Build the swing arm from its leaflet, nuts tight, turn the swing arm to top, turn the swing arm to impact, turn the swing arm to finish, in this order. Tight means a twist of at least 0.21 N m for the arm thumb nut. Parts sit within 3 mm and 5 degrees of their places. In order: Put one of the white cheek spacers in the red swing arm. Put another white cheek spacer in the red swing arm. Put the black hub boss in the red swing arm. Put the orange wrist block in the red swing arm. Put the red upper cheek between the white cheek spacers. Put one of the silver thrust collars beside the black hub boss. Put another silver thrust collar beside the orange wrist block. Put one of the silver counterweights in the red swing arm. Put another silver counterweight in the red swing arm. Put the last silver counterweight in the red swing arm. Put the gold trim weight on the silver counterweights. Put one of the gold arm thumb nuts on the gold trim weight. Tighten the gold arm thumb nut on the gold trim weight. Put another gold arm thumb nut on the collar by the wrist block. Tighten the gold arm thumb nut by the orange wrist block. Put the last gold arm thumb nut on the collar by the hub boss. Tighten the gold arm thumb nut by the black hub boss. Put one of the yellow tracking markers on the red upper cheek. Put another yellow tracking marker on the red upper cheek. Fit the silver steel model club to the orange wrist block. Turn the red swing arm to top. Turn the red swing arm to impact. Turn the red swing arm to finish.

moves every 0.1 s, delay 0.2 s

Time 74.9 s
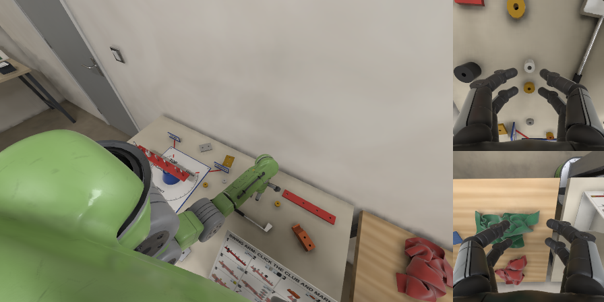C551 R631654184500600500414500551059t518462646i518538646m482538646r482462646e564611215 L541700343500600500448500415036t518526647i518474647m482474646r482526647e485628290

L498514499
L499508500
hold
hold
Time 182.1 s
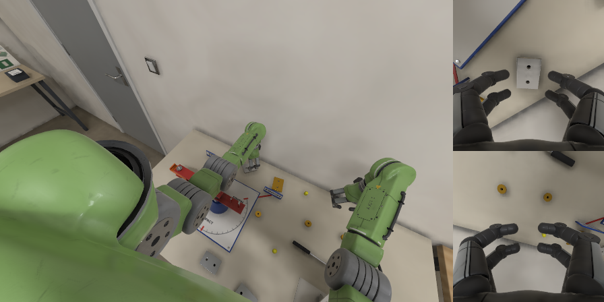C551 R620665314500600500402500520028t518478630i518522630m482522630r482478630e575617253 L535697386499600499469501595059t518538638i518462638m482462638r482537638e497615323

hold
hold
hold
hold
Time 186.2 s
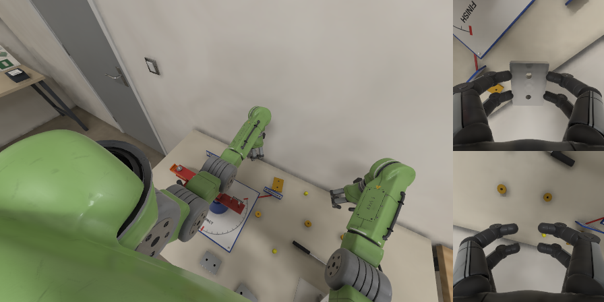C551 R621665314499600500402500520028t518478630i518522630m482522630r482478630e575617253 L536672386500600500470500596050t518533636i518467634m482467634r482533634e495613319

L500494499
Lt500482494i500525491r500474490
hold
hold
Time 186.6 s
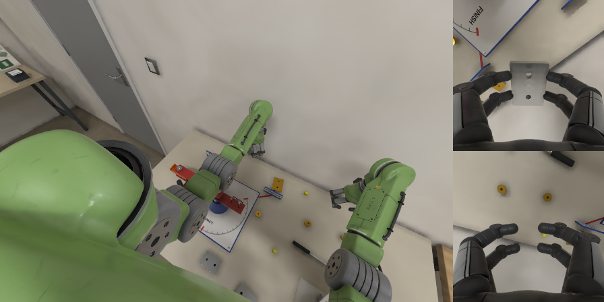C551 R621665314500600500402500520028t518478630i518522630m482522630r482478630e575617253 L536666387500600500470500596050t518533636i518467634m482467634r482533634e496611320

B495503500
B485507500
B473512500
B463517500
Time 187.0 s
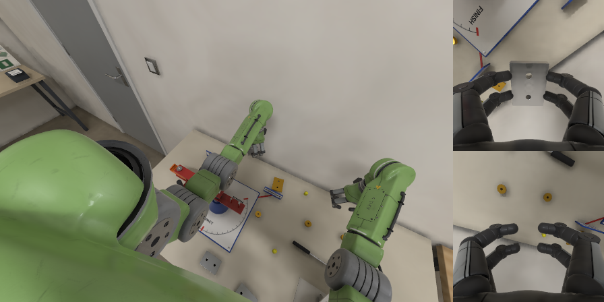C551 R620666314499600500402499520028t518478630i518522630m482522630r482478630e573617251 L535666386500600500470500596050t518533636i518467634m482467634r482533634e493611319

B454521500
B446525500
Lt501482493m500525491 B441527500
B438529500
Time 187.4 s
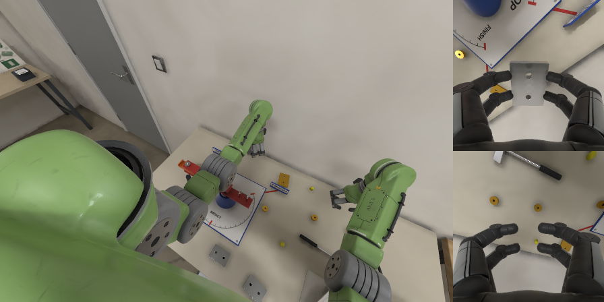C551 R620665313499600500402499520028t518478630i518522630m482522630r482478630e571617250 L535666386500600500470500596050t518533636i518467634m482467634r482533634e492611317

B438529500
B439528500
B442526499
B446524499
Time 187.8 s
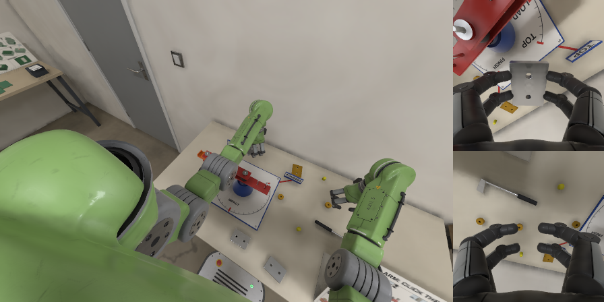C551 R621665314500600500402500520028t518478630i518522630m482522630r482478630e573617251 L536666387500600500470500596050t519533636i518467634m482467634r482533634e493611319

B454521500
B463517500
B473513500
B484508500
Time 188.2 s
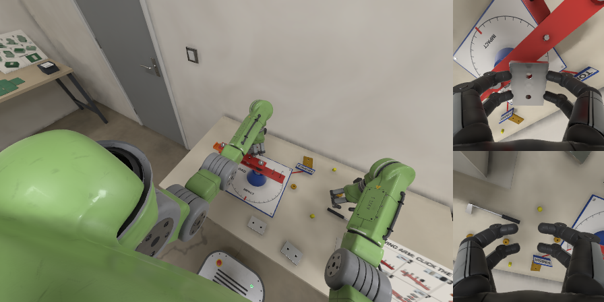C551 R621665315500600500402500520028t518478630i518522630m482522630r482478630e575617254 L536666387500600500470500596050t519533636i518467634m482467634r482533634e496611321

hold
hold
hold
hold
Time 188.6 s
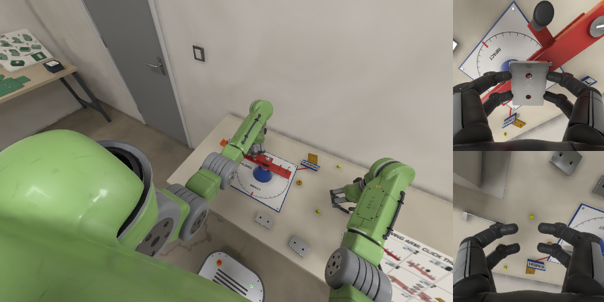C551 R621665315500600500402500520028t518478630i518522630m482522630r482478630e577617254 L537666387500600500470500596050t519533636i518467634m482467634r482533634e498610322

Lt500481492
hold
hold
hold
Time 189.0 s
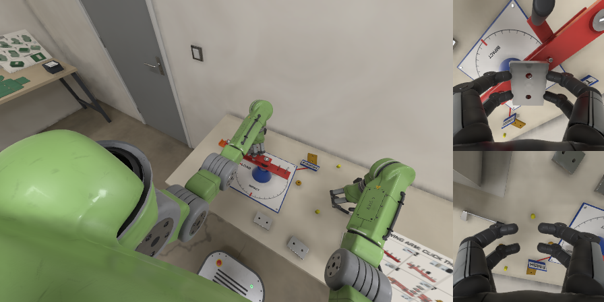C551 R620665314499600500402499520028t518478630i518522630m482522630r482478630e574617252 L535666386500600500470500596050t519533636i518467634m482467634r482533634e495611320

hold
hold
L513495490500508500500
L527492480500516500500
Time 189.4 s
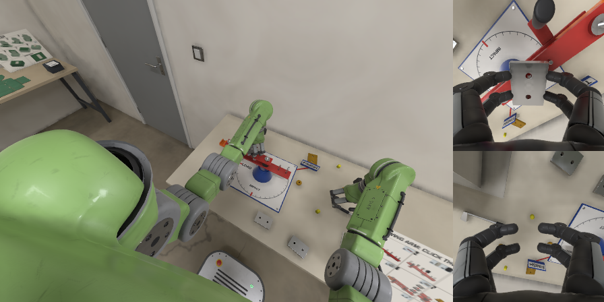C551 R621665314500600500402500520028t518478630i518522630m482522630r482478630e576617253 L536666387500600500470500596050t519533636i518467634m482467634r482533634e496611320

L543491471501525500500
L552492466500530500500
L557493463500532500500
L557494464500532500500
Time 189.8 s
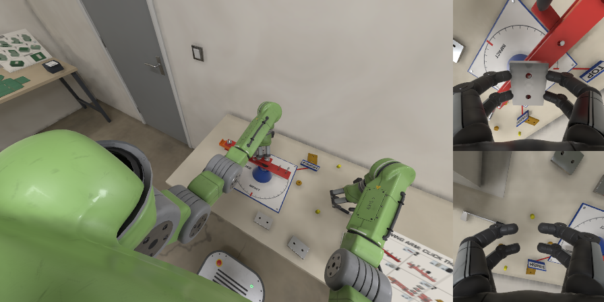C551 R621665314500600500402500520028t518478630i518522630m482522630r482478630e575617253 L546665380500600500490500600049t519533636i518467634m482467634r482533634e500610318

L552495466500530499500
L545495471500526499500
L530501479500519499500
L517505487500511499500
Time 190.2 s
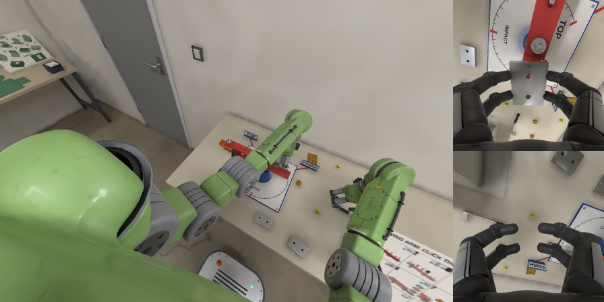C551 R620665314500600500402500520028t518478630i518522630m482522630r482478630e575617253 L571663365499600500539500592049t519533636i518467635m482467634r482533634e514606313

L506506493500505499500
hold
hold
hold
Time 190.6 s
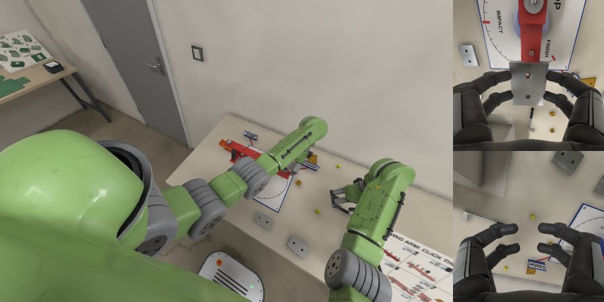C551 R620665314500600500402500520028t518478630i518522630m482522630r482478630e575617253 L578665360500600500552500585049t519533636i518467635m482467634r482533634e518605312

hold
hold
L498497499
hold
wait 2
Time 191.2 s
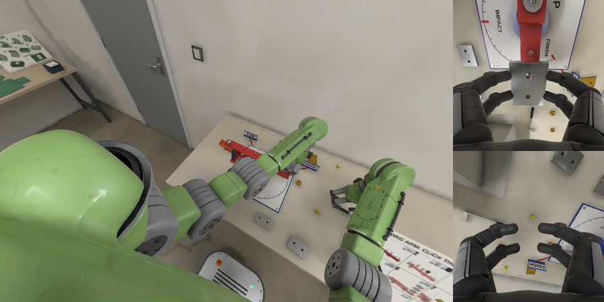C551 R620665314499600500402499520028t518478630i518522630m482522630r482478630e575617253 L578665360500600500552500585049t519533636i518467635m482467634r482533634e517605312

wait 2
Lt499481491i501526491m501525491r501474490
Li501526491m501525491r501474490
Li501526491m501525491r501474491
hold
L497498500i501526491m501526491r501475491
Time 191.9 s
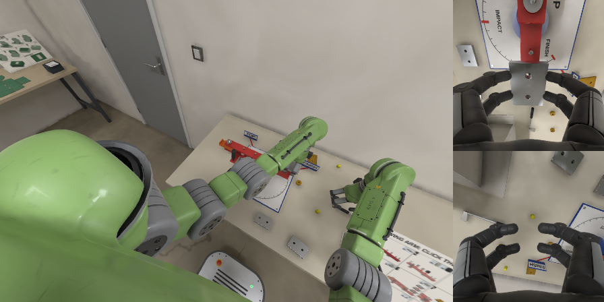C551 R620665314500600500402499520028t518478630i518522630m482522630r482478630e575617253 L578665360500600500552500585049t518532636i518467635m482467634r482532634e517605312

L492498504i501526491m501526491r501475491
L487498508501500499500i501527491m501526491r501475491
L485500509i501527490m501527490r501475491
L487503508501500499500
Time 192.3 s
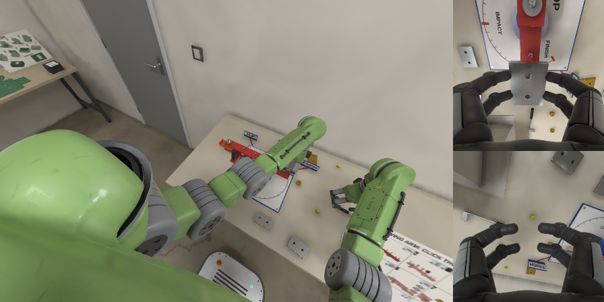C551 R620665314499600500402499520028t518478630i518522630m482522630r482478630e575617253 L577665362500600500552500585049t518532635i518466635m482466635r482532634e517606312

L492505505
L496506501
hold
L499499499
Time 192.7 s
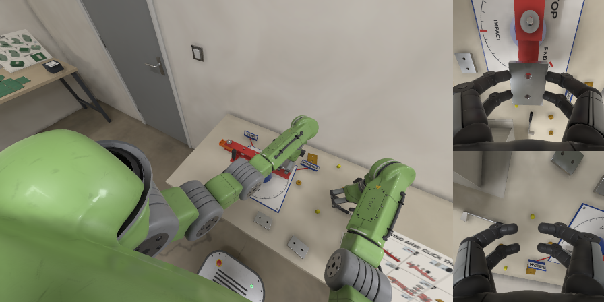C551 R621665314500600500402500520028t518478630i518522630m482522630r482478630e575617253 L573667365501600501552498585049t518532635i518466635m482466635r482532634e514608312

hold
hold
L498498499
L499500499
L499502499
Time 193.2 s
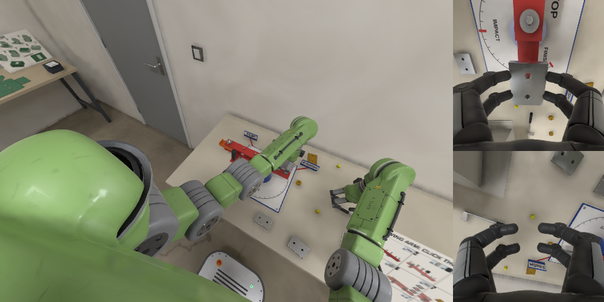C551 R620665314500600500402499520028t518478630i518522630m482522630r482478630e575617253 L573668365501600501552498585049t518532635i518466635m482466635r482532634e514608313

L499504499
L498504498
L498504499
L498503499501499499500
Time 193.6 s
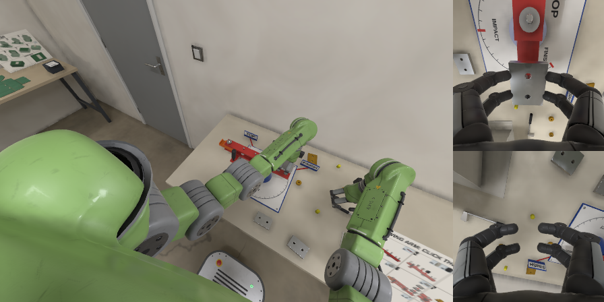C551 R620665314500600500402500520028t518478630i518522630m482522630r482478630e575617253 L573670365501600501552498585049t518532635i518466635m482466635r482532634e514609312

L498503499
L499503498500500500500
L499503499
L499504499
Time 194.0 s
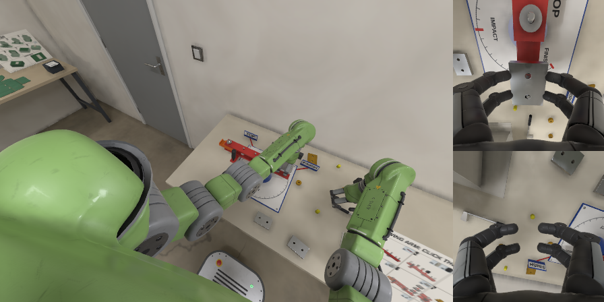C551 R620665314500600500402500520028t518478630i518522630m482522630r482478630e575617253 L573672365502600502551497586049t518532635i518466635m482466635r482532634e513610312

L498504499
L498503499
L498503499
L498503499
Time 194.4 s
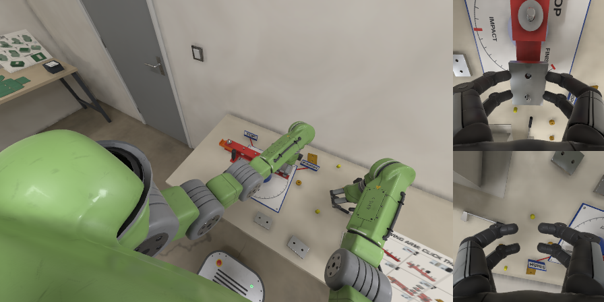C551 R620665314500600500402499520028t518478630i518522630m482522630r482478630e575617253 L573675365501600502552498586049t518532635i518466635m482466635r482532634e514610312

L499504499
L499504499
L499503498
L498503498
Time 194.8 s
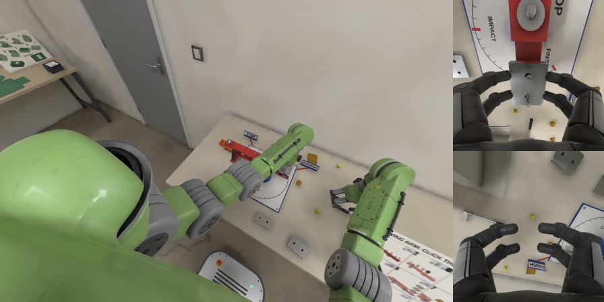C551 R620665314500600500402500520028t518478630i518522630m482522630r482478630e575617253 L573677365501600501552498586049t518532635i518466635m482466635r482532634e514610312

L498503499
L498504499
L498503499
L498503499
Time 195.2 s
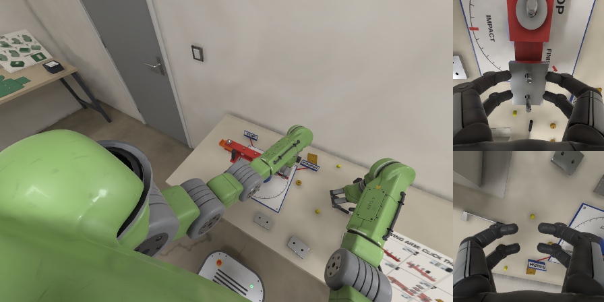C551 R620665314500600500402500520028t518478630i518522630m482522630r482478630e575617253 L573680365501600502552498586049t518532635i518466635m482467635r482532634e514611313

L498503499
L499504499
L499504498
L499503499
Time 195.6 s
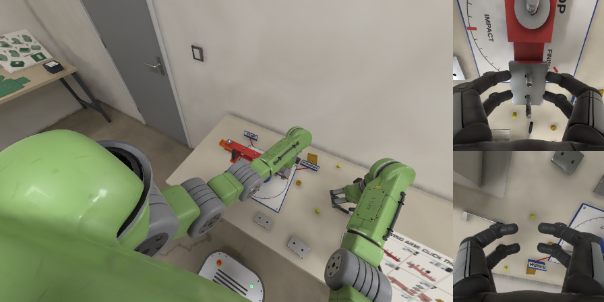C551 R620665314500600500402500520028t518478630i518522630m482522630r482478630e575617253 L573682365501600501552498586049t518532635i518466635m482467635r482532634e514611313

L498503499
L498503499
hold
hold
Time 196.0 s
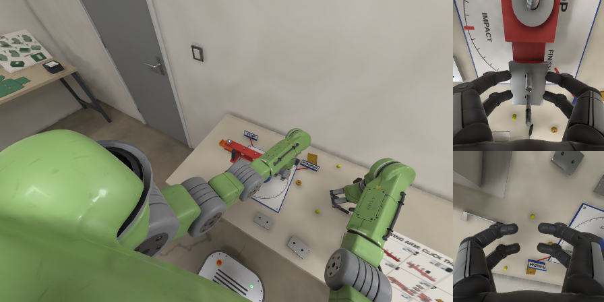C551 R620665314500600500402500520028t518478630i518522630m482522630r482478630e575617253 L573684365502600502552498585049t518532635i518466635m482466635r482532634e514611313

hold
R504489493 L498501499t500488496i501521493m501521493r501481494
R510478485 Lt500495499i500508499m500508499r500493499
R515468477 L498500498t500500501i500500501m500500501r500500501
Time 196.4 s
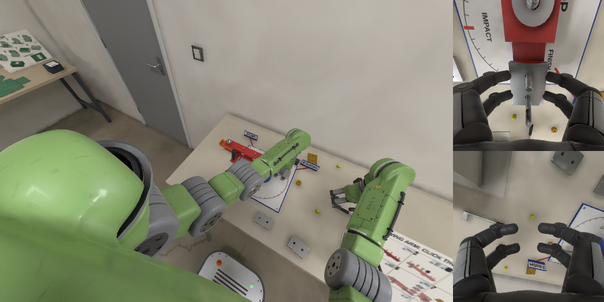C551 R621664314499600500402499520028t518478630i518522630m482522630r482478630e575617253 L573684365501600501552498586050t518532635i518466635m482466635r482532634e514611313

R517463471 L499499499t500500501i500499503m500499503r500500502
R519464466 L499499499t500501503i500498504m500498504r500500503
R521469460e505474485 L499496499e501500500
R521480454e503479481 L499485497e499503498
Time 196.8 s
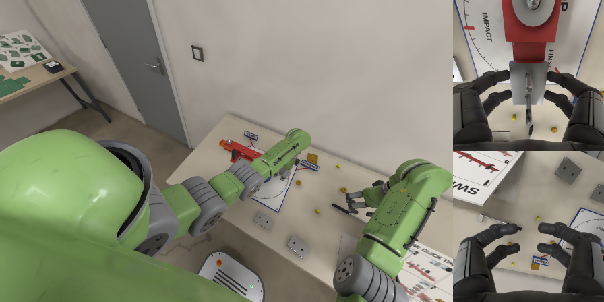C551 R628650303500600501402500520028t518478630i518522630m482522630r482478630e577610248 L573684365501600501552498586054t518534637i518464638m482464638r482535637e514611313

R521489450 L501472494
R519497448 L505463483500501500500i500501499m500501499
R518500447 L511462471500502500500t500502500i500500499m500500499r500501500
R515506447 L514473458500503500500t500502499i500499499m500499499r500502500
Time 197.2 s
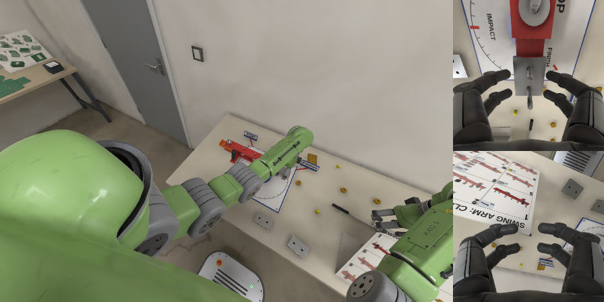C551 R638645283500600501402499520028t518478630i518522630m482522630r482478630e577605240 L574675362502600502552498585054t518535639i518464639m482464639r482534638e514613311

R514511448 L514487449499504501500r500503500
R512517449 L511504445499504501500
R511522451 L508515446499504501500i500499500m500499500
R509526453 L504522447499504501500t500501500
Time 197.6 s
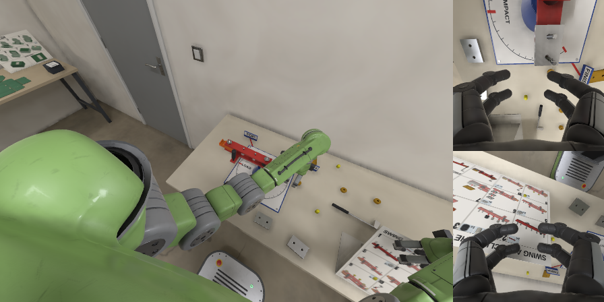C551 R643649265499600501402499520028t518478630i518522630m482522630r482478630e576606234 L580668346502600502556497583057t518536639i518463638m482464638r482536638e514614304

R508526454 L502524448499504500500
R506524457 L499525448499504500500
R505520463 L497525448499504500500
R503516471 L497525448499504500500
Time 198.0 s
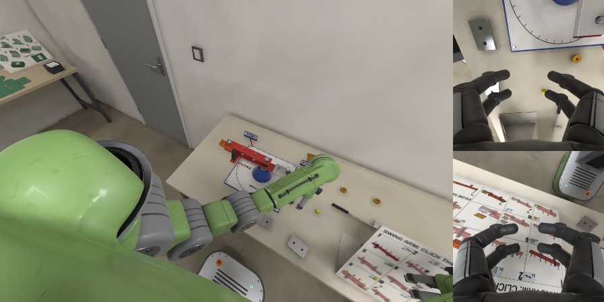C551 R648660244499600501402499520028t518478630i518522630m482522630r482478630e575612227 L582679322501600502561498579058t518537638i518463638m482463638r482537638e510622290

R502510479 L497525448499504500500
R500505489 L497525449499503500500
R499501496 L497525449499503500500
L498523454499503500500
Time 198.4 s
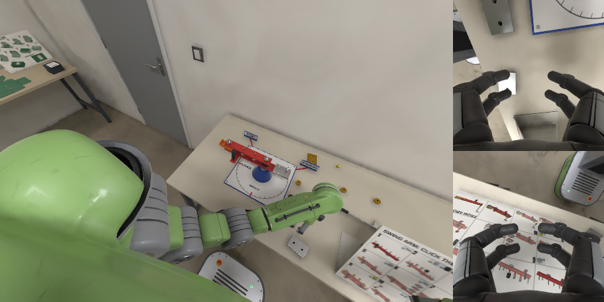C551 R650665235499600500402499520028t518478630i518522630m482522630r482478630e574614225 L581688303501600501564499576058t518537638i518463638m482463638r482537638e507627284

L499520460499503500500
L500518473
L500517484
R499499500 L500510494500501500500
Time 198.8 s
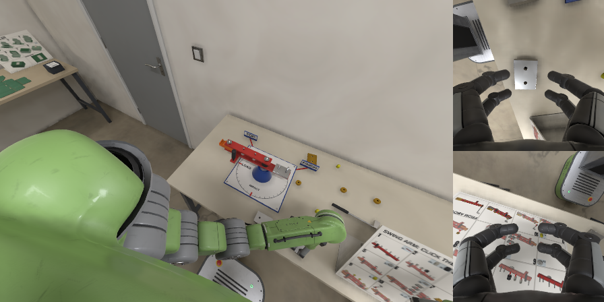C551 R650666235500600500402500520028t518478630i518522630m482522630r482478630e574615225 L581697286500600501568500574058t518537638i518463638m482463638r482537638e505630277

L499503498
hold
hold
hold
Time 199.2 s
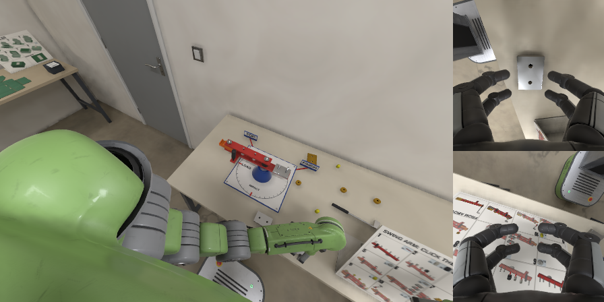C551 R650666235500600500402500520028t518478630i518522630m482522630r482478630e574615225 L581701283500600501568500573058t518537638i518463638m482463638r482537638e505630275

hold
L500509500499499499500
L502518501
L502522501500499500500
L501519500
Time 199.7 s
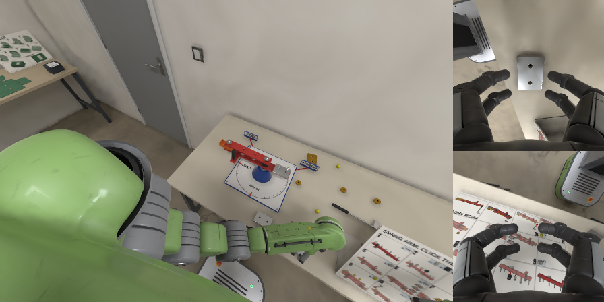C551 R650666235500600500402500520028t518478630i518522630m482522630r482478630e574615225 L582704283500600500568500574058t518537638i518463638m482463638r482537638e506631276

L499516500
L499512500
L499506500
hold
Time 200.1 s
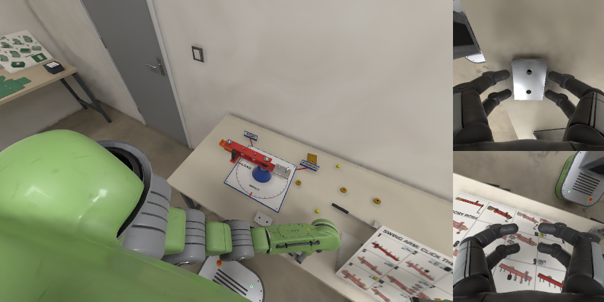C551 R650666235500600500402500520028t518478630i518522630m482522630r482478630e574615225 L582711284500600500567500574059t518537638i518463638m482463638r482537638e508630276

hold
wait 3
L499500500
hold
hold
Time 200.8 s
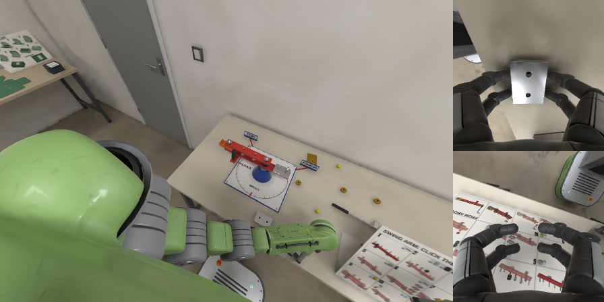C551 R650666235500600500402500520028t518478630i518522630m482522630r482478630e574615225 L583713284500600500567500574058t518537638i518463638m482463638r482537638e508630276

hold
L499502500t500496495i500505493m500505493r500495493
L499504499t500489492i500511492m500511492r500490492
Lt500489493i500507496m500507496r500489493
Lt501495500i500504500m500504500r500496500
L499499500t501493502i500515498m500515498r500486499
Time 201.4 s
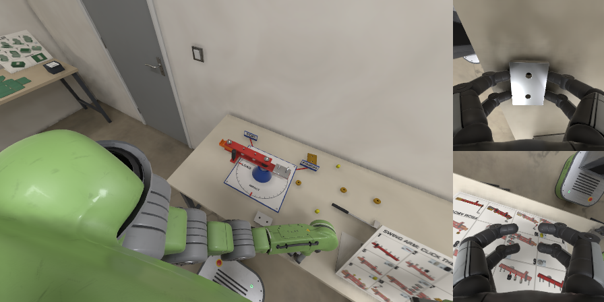C551 R650666235500600500402500520028t518478630i518522630m482522630r482478630e574615225 L583714284500600500567500574051t518534634i518466633m482466633r482534633e509630276

Lt500486498i500525492m500525492r500477494
Lt500483496i500528490m500528490r500474491
Li500526490m500526490r500473490
L498498500
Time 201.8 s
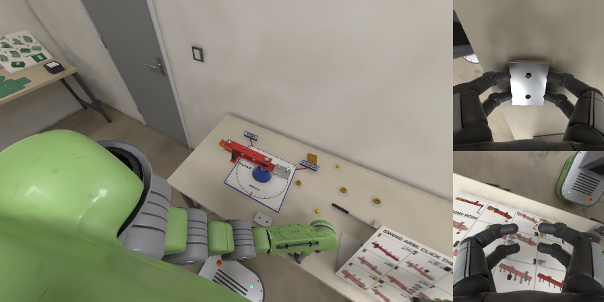C551 R650666235500600500402500520028t518478630i518522630m482522630r482478630e574615225 L583714284500600500567500574050t518533636i518467634m482467634r482533635e509630276

L498488501
L498476505
L499466519500498499500
L498463534500497500500
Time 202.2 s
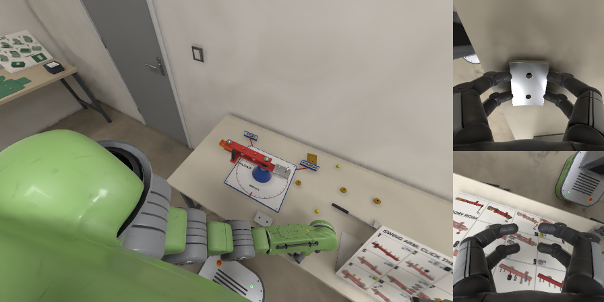C551 R650666235499600500402499520028t518478630i518522630m482522630r482478630e574615225 L582711284500600500567500574050t518533637i518468634m482468634r482533635e507630276

L498464544499497500500
L498467547499497500500
L497469548500496500500t500482493r500473489
L498469548501496500500
